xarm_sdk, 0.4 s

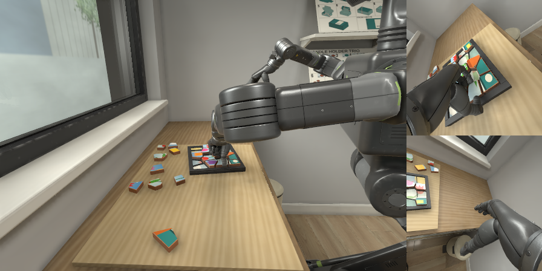R 393 -336 256, -1 0 -100, 97 -26 -1, 96, tips 15 -12 123, 21 106 124, 4 106 125, -13 107 122, -28 104 102. L 469 16 34, 1 0 -100, -40 92 -1, 23, tips 17 -20 107, 17 -72 108, 6 -45 63, -10 -43 56, -22 -42 51. Base. Camera 254 754 395, 35 -88 -31, -93 -36 -3
right.set_servo_cartesian([393.4, -336.5, 255.6, -179.7, 0.0, 74.9])
right.set_gripper_position(850)
right.move_thumb(14.9, -12.0, 123.1)
right.move_index(21.1, 105.6, 124.2)
right.move_middle(4.0, 106.3, 125.3)
right.move_ring(-12.5, 106.7, 121.6)
right.move_little(-28.1, 104.4, 102.2)
left.set_servo_cartesian([468.6, 16.0, 33.5, -179.6, 0.4, -156.6])
left.set_gripper_position(205)
left.move_thumb(17.0, -20.2, 106.8)
left.move_index(16.8, -71.9, 108.1)
left.move_middle(6.4, -45.0, 62.6)
left.move_ring(-10.4, -43.0, 55.7)
left.move_little(-21.9, -41.5, 50.6)
base.move(0.0, 0.0, 0.0)

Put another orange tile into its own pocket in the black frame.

right.set_servo_cartesian([393.3, -336.4, 255.7, -179.7, 0.1, 74.9])
left.set_servo_cartesian([468.5, 15.7, 33.9, -179.6, 0.4, -156.5])
left.set_gripper_position(189)
left.move_thumb(16.4, -20.3, 106.9)
left.move_index(16.8, -71.4, 108.1)
left.move_ring(-10.6, -43.3, 55.5)
left.move_little(-21.5, -41.5, 50.6)
base.move(-0.1, -0.1, 0.0)
